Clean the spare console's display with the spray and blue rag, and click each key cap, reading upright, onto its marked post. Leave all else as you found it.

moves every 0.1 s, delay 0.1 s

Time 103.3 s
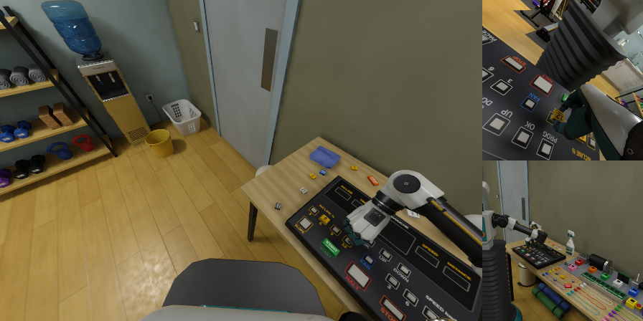C548 R592638293500600500420500439009t516529624i516561625m507545562r490543556l478541551e622584234

R499499502
R499499501
hold
hold
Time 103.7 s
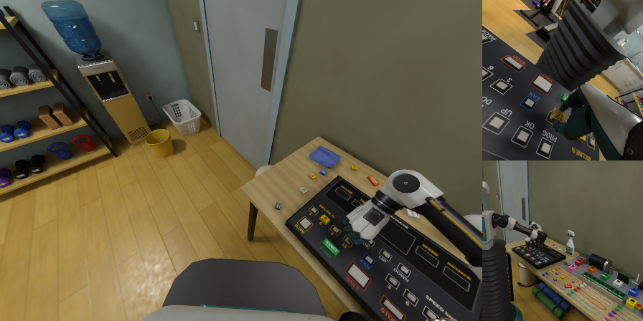C548 R592638293500600500420500439009t516529624i516561625m507545562r490543556l478541551e621585234

R497506499
R496512498501500500500
R497513499
R499508500
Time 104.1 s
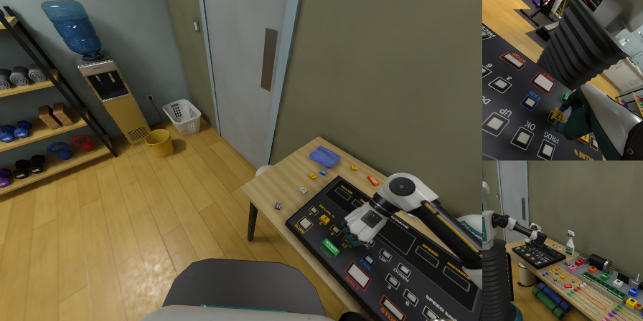C548 R591642292500600501420500439009t516529624i516561625m507545562r490543556l478541551e620587233

R499505500500500499500
R499503500
hold
Ri501490497
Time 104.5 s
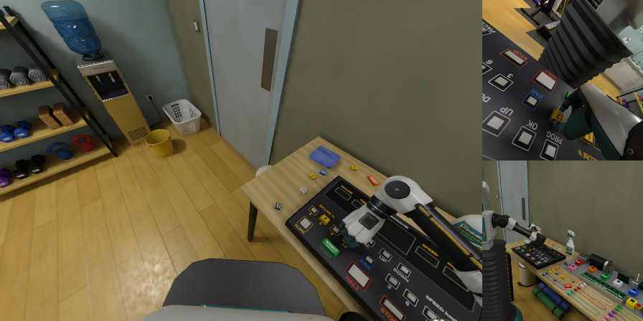C548 R591644292501600501420501439009t516528624i516560625m507545562r490543556l478541551e618591233

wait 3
Rt501507499i501495499
Rt500499500i500499500
R499498500t500498500i500502500
R499496500t500496500i500504500
R499491500t500490500i500512500m500500502r500499502l500499502
R498485500t500479500i500523500m500497504r500498505l500499504
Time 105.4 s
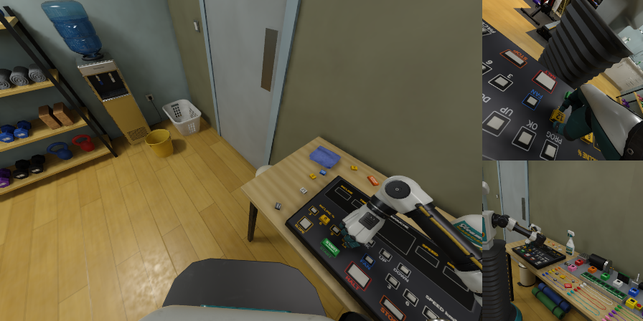C548 R591644292501600501420501439013t515526624i515563626m507545562r490543556l478541551e619590233

R494485497499500501500t500483500i500520500m500498507r500499504l500499503
R489488494498500503500m500499507r500497504l501499505
R489493494497500503500m500500506r500498504
R491496495498500502500m500501505l501499504
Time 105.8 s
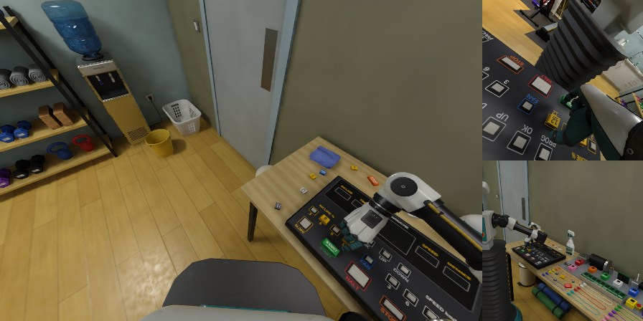C548 R589639291498600499420498439043t515507625i515586626m507543570r490540562l478540557e622584233

R493498497499500502500r500500502l500500502
R493499496499500502500r500500502l500500501
R493499497
R494498497498500501500r500501501
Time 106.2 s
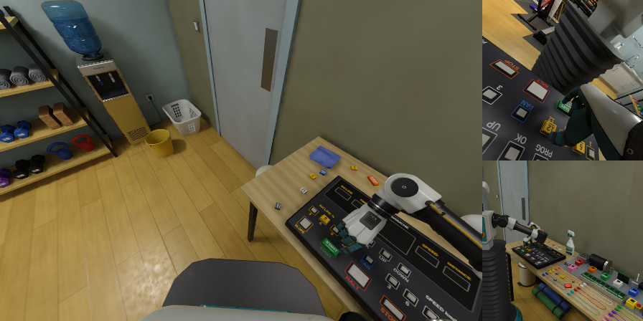C548 R586638289496600497421495439044t515506625i515586626m507544574r490540565l478539559e622583232

R494498497498500501500
R494498497499500502500
R493498496499500502500
R494499497
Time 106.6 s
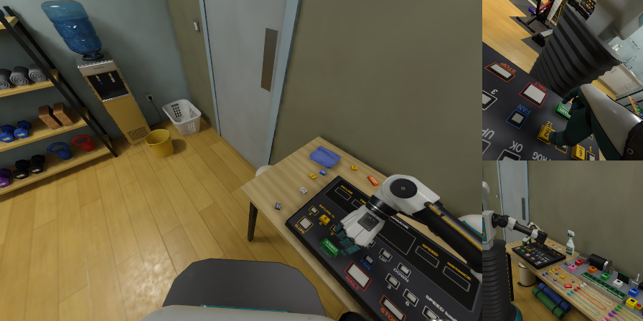C548 R584638288494600496421493440044t515506625i515586626m507544574r490540566l478539559e622584232

R495505498
R497512499
R498515500
R499513500
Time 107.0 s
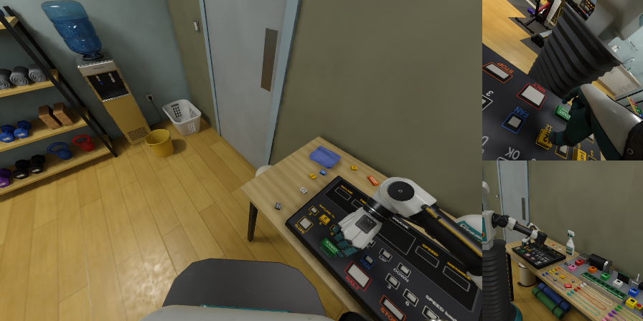C548 R583641287493600495421492440045t516506624i515586626m507544574r490540566l478539559e620588231

R500512500499500501500t499501500
hold
Rt498502501
Rt498502501
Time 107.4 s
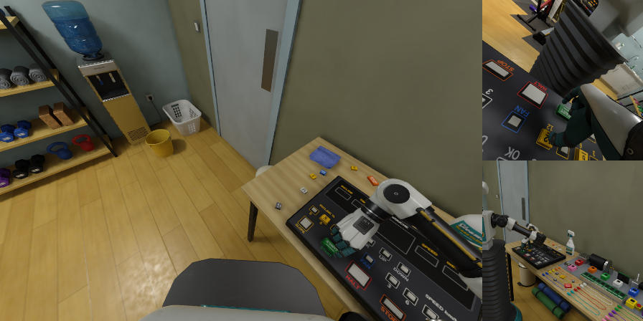C548 R584641288496600497421495439045t516505624i515586626m507544574r490540566l478539559e621589232

Rt498502501
R499509499t497501501
R499506499t497501501
R500499500
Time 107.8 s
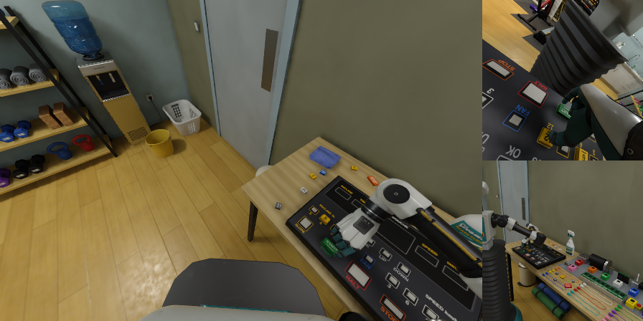C548 R584641288497600497421496439044t516507624i515586626m507544574r490540566l478539559e621588232

R500491500
R504487506498504503500
R511488514500511501500t501500500
R521494524502520499500
